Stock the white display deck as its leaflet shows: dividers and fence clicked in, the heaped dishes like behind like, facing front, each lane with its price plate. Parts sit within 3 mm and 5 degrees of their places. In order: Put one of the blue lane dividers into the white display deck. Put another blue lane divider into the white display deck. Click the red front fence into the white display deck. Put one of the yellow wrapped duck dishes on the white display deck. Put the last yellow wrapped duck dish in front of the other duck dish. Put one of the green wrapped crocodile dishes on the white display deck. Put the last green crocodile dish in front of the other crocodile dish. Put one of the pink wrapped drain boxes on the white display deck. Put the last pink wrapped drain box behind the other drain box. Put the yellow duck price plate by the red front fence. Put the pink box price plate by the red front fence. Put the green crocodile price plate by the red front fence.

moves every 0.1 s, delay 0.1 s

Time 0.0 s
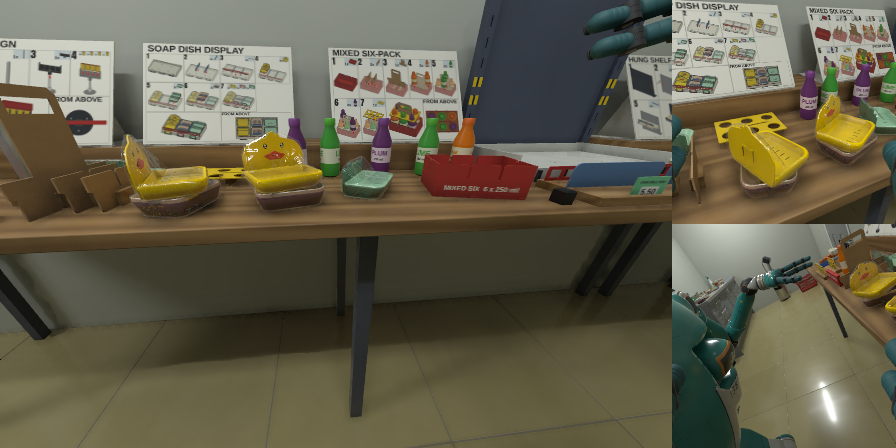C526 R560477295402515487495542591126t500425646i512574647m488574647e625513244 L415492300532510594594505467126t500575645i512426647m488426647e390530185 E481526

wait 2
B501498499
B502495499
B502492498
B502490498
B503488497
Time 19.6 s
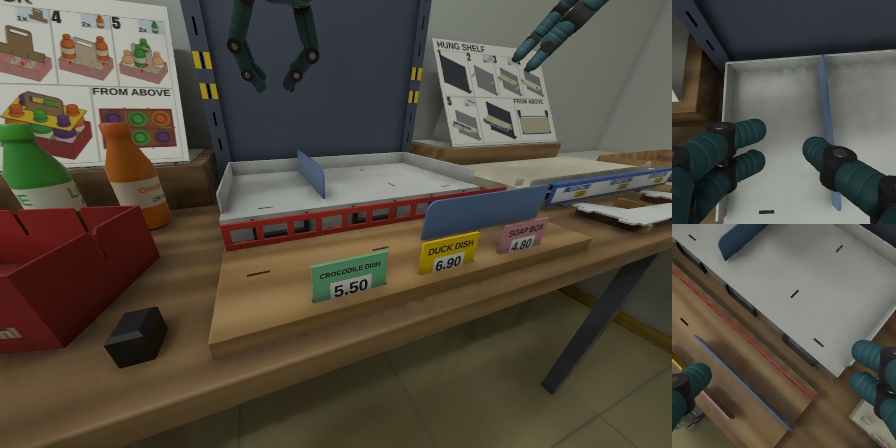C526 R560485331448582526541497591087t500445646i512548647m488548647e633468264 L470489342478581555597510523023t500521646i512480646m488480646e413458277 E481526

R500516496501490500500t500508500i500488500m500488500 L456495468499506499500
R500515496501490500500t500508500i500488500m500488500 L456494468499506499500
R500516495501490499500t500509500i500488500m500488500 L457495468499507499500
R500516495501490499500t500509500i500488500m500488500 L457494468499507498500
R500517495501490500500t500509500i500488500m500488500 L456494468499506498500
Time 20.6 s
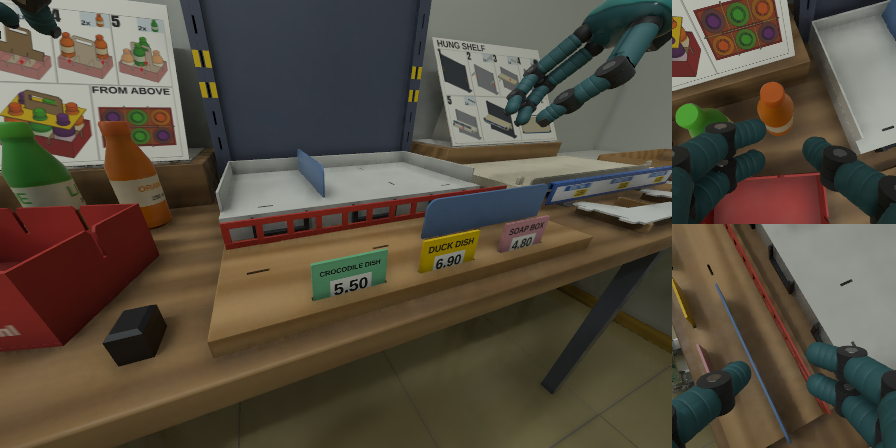C526 R559502326443581509505492600032t500473646i512521647m488521647e634476262 L423482307497582557600505497023t500521646i512480646m488480646e366455227 E481526

R500517495501490500500t500503499i500498499m500498499 L457495468499507499500
R500516495501490500500t500512497i500493498m500493498 L457493468500507499500
R500516495501490500500t500498502i500506502m500506502 L457493468499507499500
R500516496501491500500 L457493469499507499500e525454427
R500515497501491500500t500496502 L457492469500507499500e530461440
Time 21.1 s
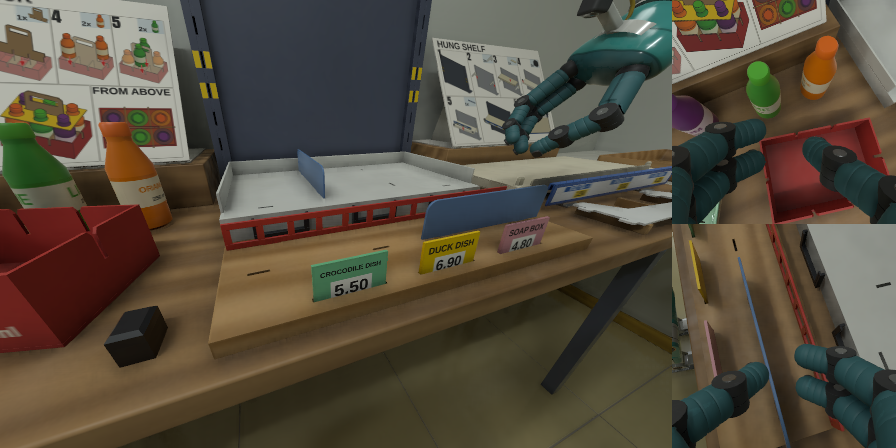C526 R559511323441581500487490599019t500481644i512517645m488517645e634479262 L400479289506583556599503484023t500521646i512480646m488480646e369437185 E481526

R500513497501492500500 L457492469500507499500
R500511498501494500500 L459493471500506499500
R500509499500496500500 L467495476499505499500
R500507500500497500500 L477497483499504499500
R500504500 L489499491
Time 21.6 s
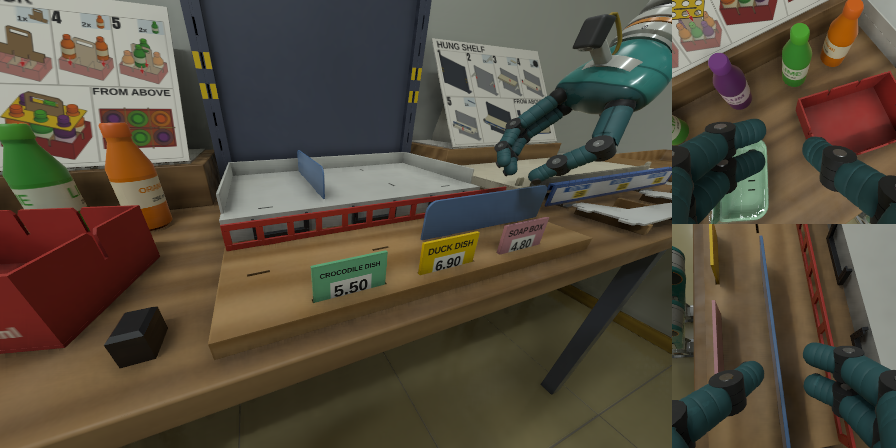C526 R559517322441581494475489596026t500478645i512521647m488521647e633481263 L380475275514582555596501474023t500521646i512480646m488480646e379430168 E481526

L497500497
hold
hold
R492507497501500500500
R485513494502501501500
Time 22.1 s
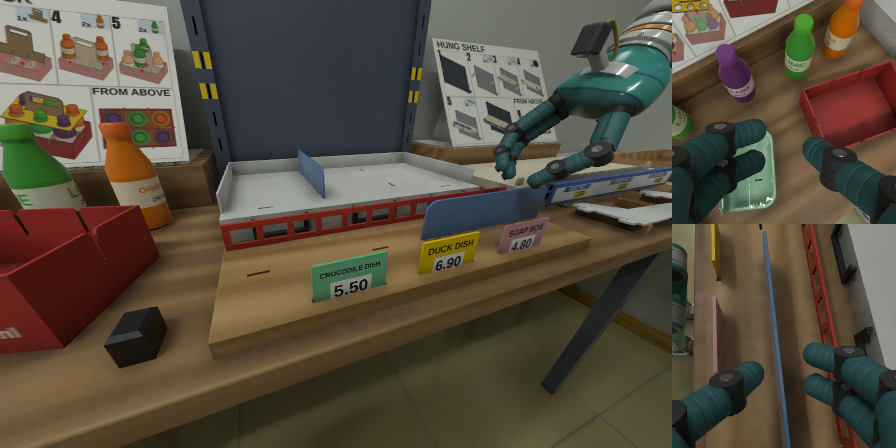C526 R558519322441581495475488596026t500478645i512521647m488521647e633482263 L378475273515582555596500473023t500521646i512480646m488480646e380430167 E481526

R484515494502501501500 L500500500500501500500
R487515495
R490515497
R491513497e499501502
R494508498
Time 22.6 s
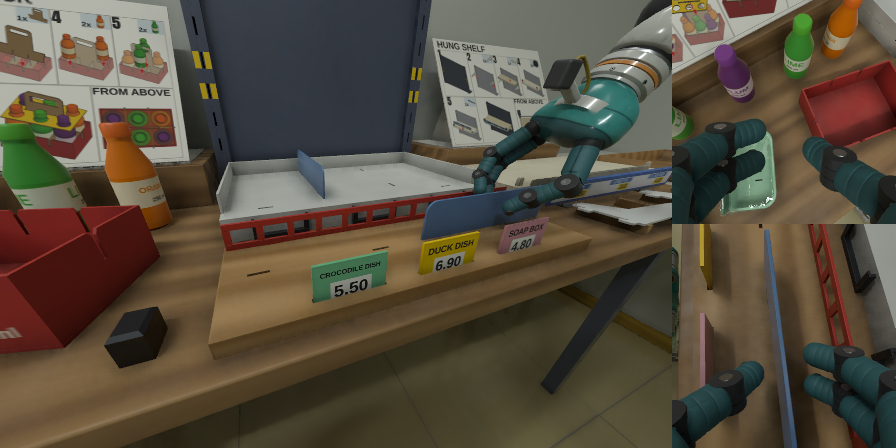C526 R551527319441580496476486596026t500478645i512521647m488521647e632484263 L378475273516582554596500472023t500521646i512480646m488480646e379430167 E481526

hold
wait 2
Rt500504500i500495500m500495500
hold
Rt500504500i500495500m500495500
Rt500504500i500495500m500495500
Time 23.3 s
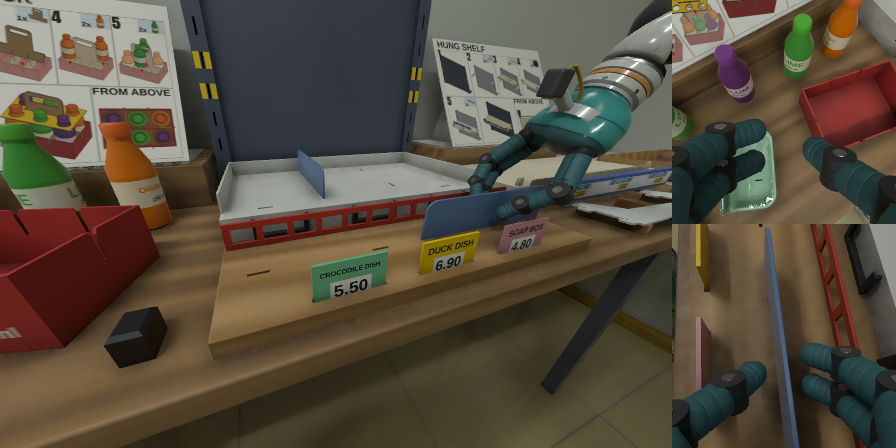C526 R550527319441580497476486596019t500481645i512517647m488517647e632484263 L378475273516582554596500472023t500521646i512480646m488480646e379430167 E481526

Rt500504500i500495500m500495500
Rt500504500i500495500m500495500
Rt500504500i500495500m500495500
Rt500504500i500495500m500495500
Rt500504500i500495500m500495500
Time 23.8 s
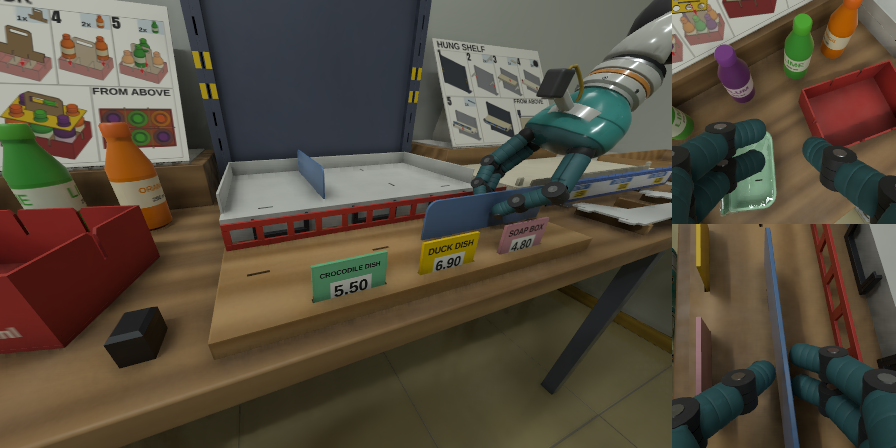C526 R550527319441580497476486596007t500487645i512510647m488510647e632484263 L378475273516582554596500472023t500521646i512480646m488480646e379430167 E481526

Rt500504500i500495500m500495500
Rt500504500i500496500m500496500
Rt500506497i500495497m500495497
Rt500519490i500485492m500485492
Rt500530479i500476485m500476485
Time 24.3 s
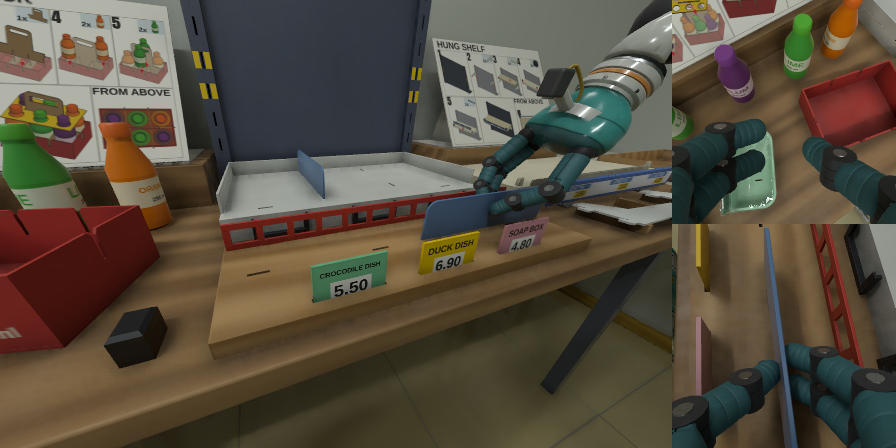C526 R550527319441580497476486596000t500490645i512506647m488506647e632484263 L378475273516582554596500472023t500521646i512480646m488480646e379430167 E481526

R500493500t500532477i500474484m500474484
R500479500i500474484m500474484
R499468502500502500500t500531479
R498463505500505500500
R496468508500510500500
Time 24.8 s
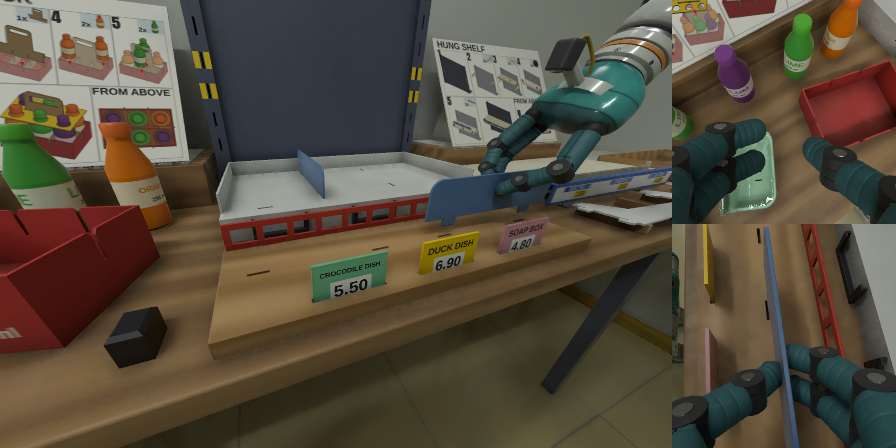C526 R550518319441581498478486596000t500492644i512506646m488506646e633480265 L378475273516582554596500472023t500521646i512480646m488480646e379430167 E481526

R493479511500514500500
R491489515500517500500
R489494519500519501500
R488497522500519501500e497479509
R488498523500519500500
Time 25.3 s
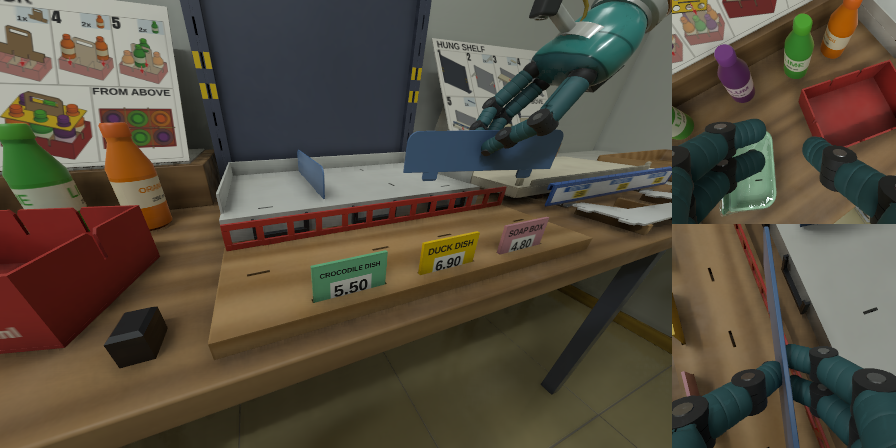C526 R546509328442580515507487599000t500492644i512506646m488506646e632471268 L378475273516582554596500472023t500521646i512480646m488480646e379430167 E481526

R487499524500519500500
R486500524501518500500
R487499522501516500500e481441514
R491498518500514501500e470420509
R493499515500513500500e461422507
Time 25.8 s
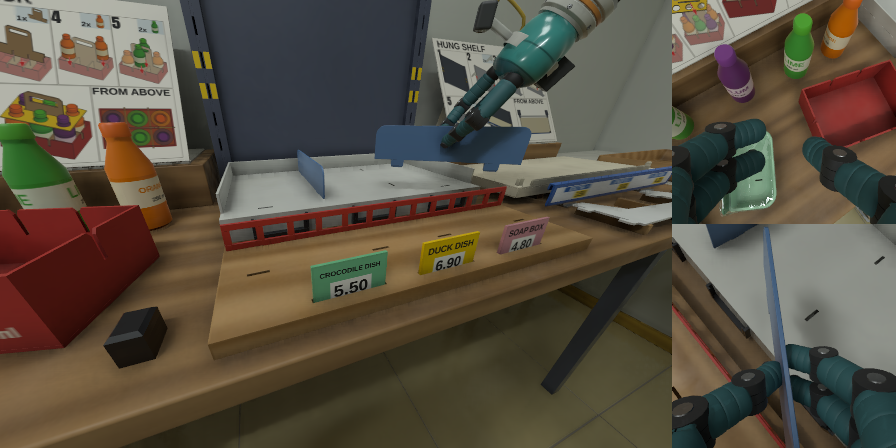C526 R539509340450581532538487592000t500492644i512506646m488506646e622442275 L378475273516583554596500472023t500521646i512480646m488480646e379430167 E481526

R493498517501513500500e458440509
R490501520500515500500
R486499524501517501500e449462515
R485499524500518501500e451473516
R485499524500519500500e457483515
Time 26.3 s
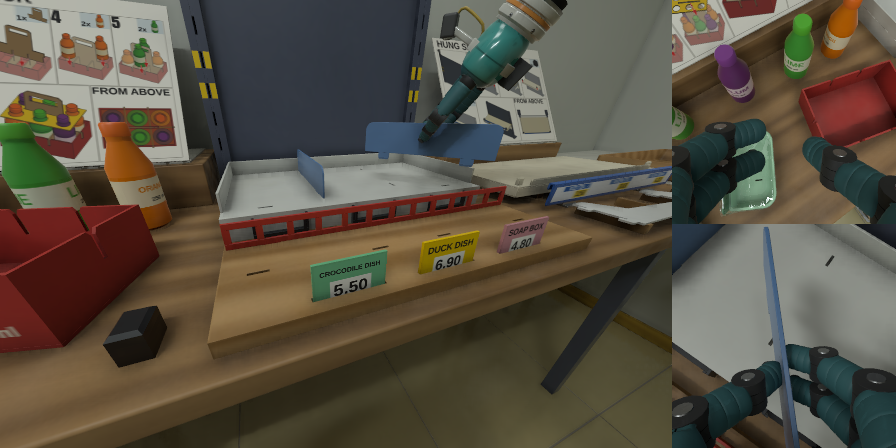C526 R533509351461581544562487577000t500492644i512506646m488506646e597418283 L378475273516583554596500472023t500521646i512480646m488480646e379430167 E481526

R486498525500519500500e464492516
R486499525500519501500e473502517
R486498525501519501500e483511518
R487501523501519501500e489520521
R488503520501518501500e493524521
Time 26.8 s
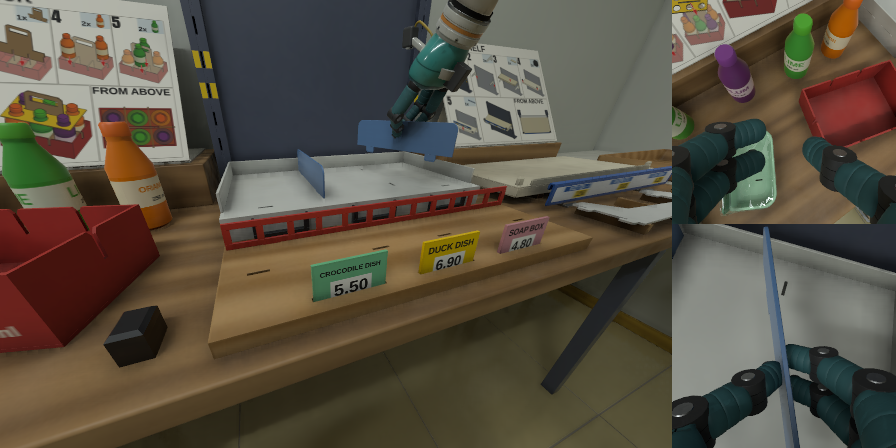C526 R526509365479581555585488551000t500492644i512506646m488506646e584420293 L378475273516582554596500472023t500521646i512480646m488480646e379430167 E481526

R490505517500516500500e495526520
R494507511500513500500e497524516
R496509507501510501500e500521512
R497513504501508501500e500521511
R499514503500506500500e500519509
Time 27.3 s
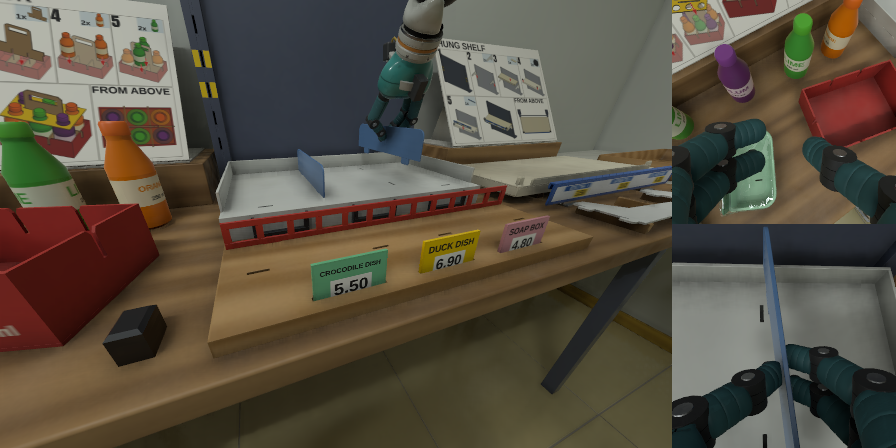C526 R522513372493581558595488528000t500492644i512506646m488506646e582433301 L378475273516582555596500472023t500521646i512480646m488480646e379430167 E481526

R499509501e500511505
hold
hold
R500501499
R498502500
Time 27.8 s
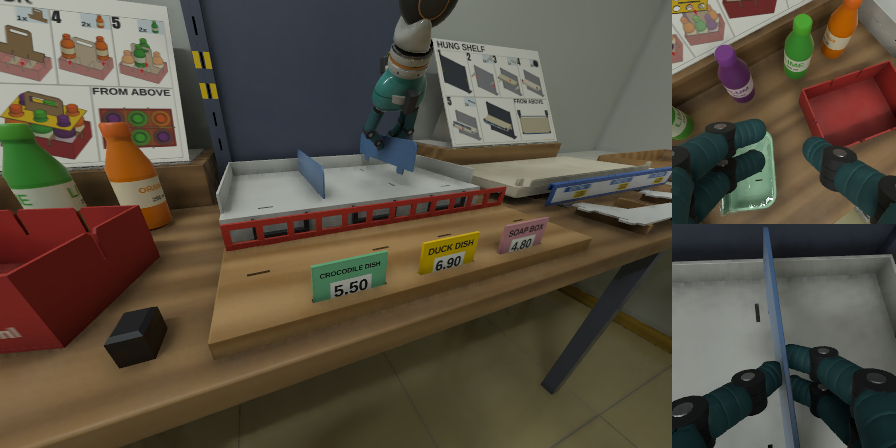C526 R522516372495581558596488525000t500492644i512506646m488506646e582436302 L378475273516582554596500472023t500521646i512480646m488480646e379430167 E481526

R494507500e501514505
R491511499e504525508
R494511499500501500500e505526508
R496508500e504521505 Le500499500
R498509500e503516503
